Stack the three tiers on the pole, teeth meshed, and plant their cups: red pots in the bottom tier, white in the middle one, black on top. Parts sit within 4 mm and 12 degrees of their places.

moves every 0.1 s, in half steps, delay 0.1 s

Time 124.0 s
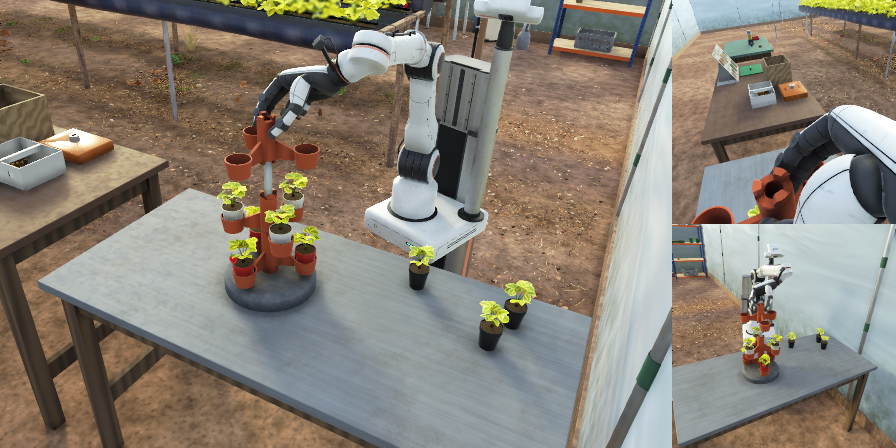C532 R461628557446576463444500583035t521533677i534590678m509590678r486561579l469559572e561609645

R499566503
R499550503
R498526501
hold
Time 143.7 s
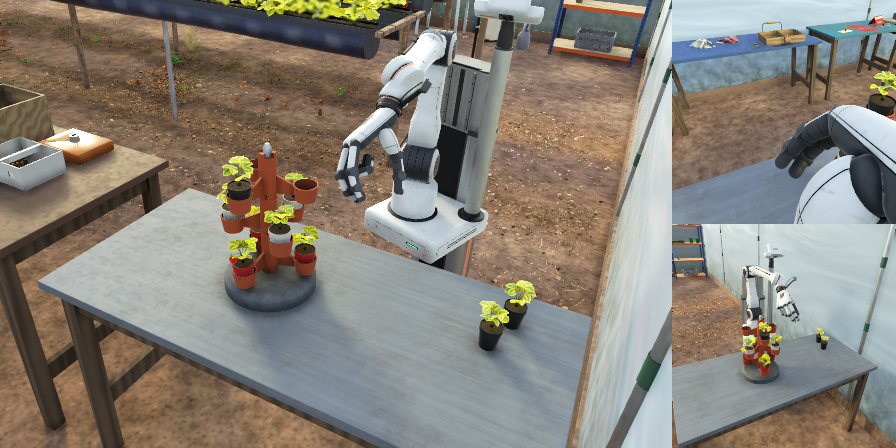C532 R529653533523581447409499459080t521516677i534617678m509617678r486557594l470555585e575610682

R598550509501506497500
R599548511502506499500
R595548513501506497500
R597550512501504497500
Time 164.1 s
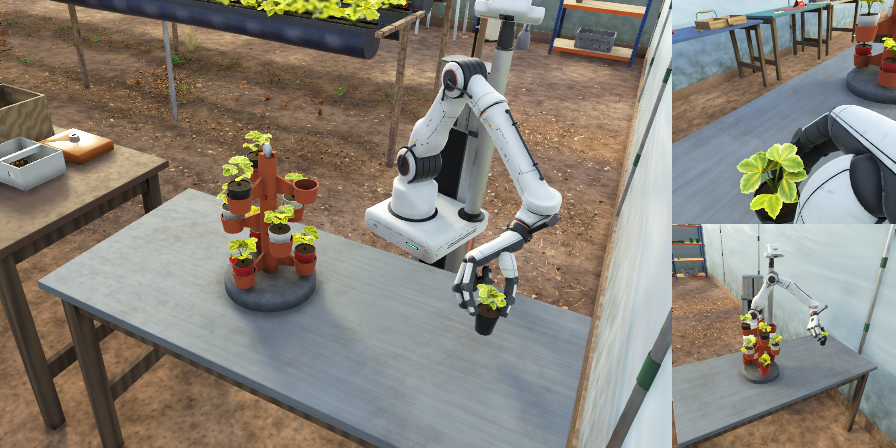C532 R594712506499577436400500501049t521529677i534600678m509599678r486559581l469559573e586616629

R422426537500514500500
R420430537500514500500
R418430538500514500500
R420434537501514502500
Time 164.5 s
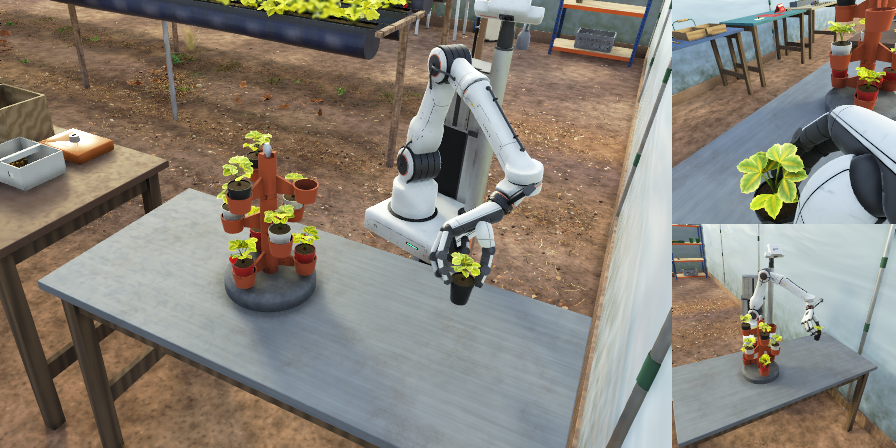C532 R576696514494577436400501510049t521530677i534600678m509599678r486560580l469559572e578610641

R420432537499514503500
R418432538499516503500
R419432536500516500500
R419430536500514500500
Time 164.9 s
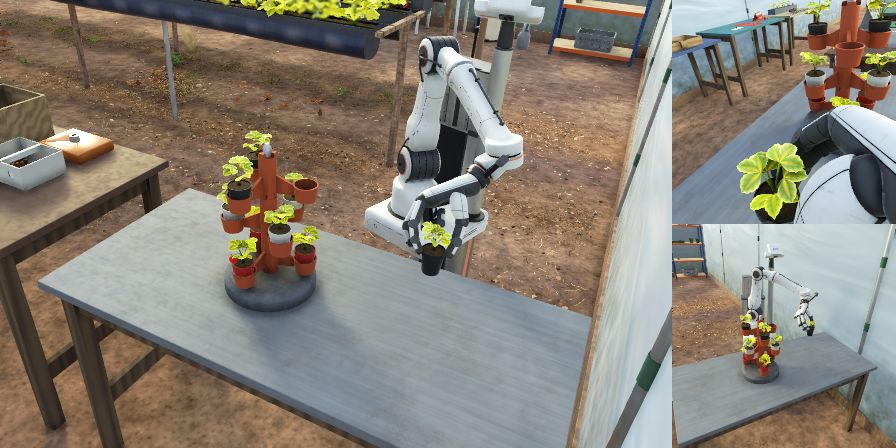C532 R559681522488577437402500520049t521530677i534600678m509599678r486560580l469559572e572608653

R418432538501514502500
R418434538501514502500t502510499r499501499
R416432537499516503500
R416432537499516503500
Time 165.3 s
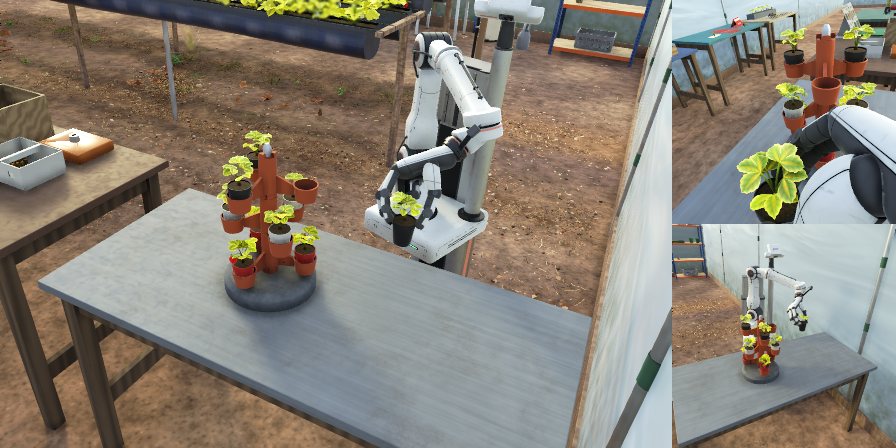C532 R541667530482577439404501529049t521530677i534600678m509599678r486561579l469560572e568607663

R414436538501516502500
R412438539501516502500
R412442539499514503500
R412444539499514503500
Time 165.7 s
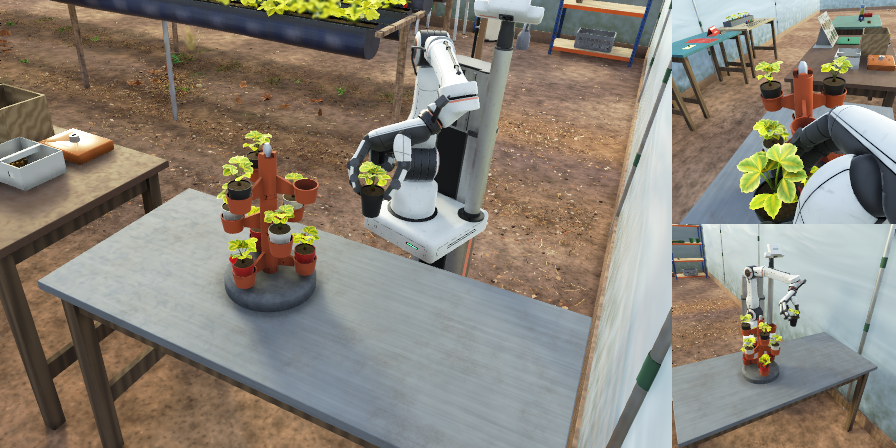C532 R522653538476577441408500539049t522530677i534601678m509599678r485561579l469560572e568608669

R407448541499516503500
R404454540501516502500
R404464540501516502500
R404478540499516503500
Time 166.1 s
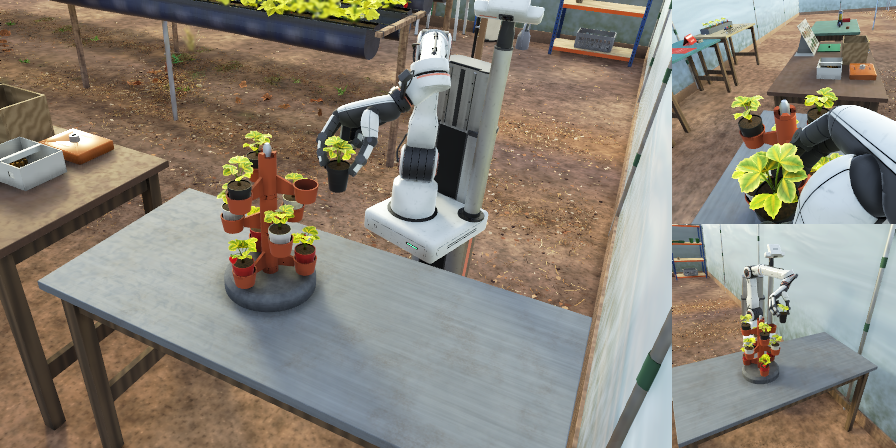C532 R501642547470577444412500548049t522530677i534601678m509599678r485561579l469560572e570608671

R418492536499514503500
R441506526499512503500
R464510514
R487508506
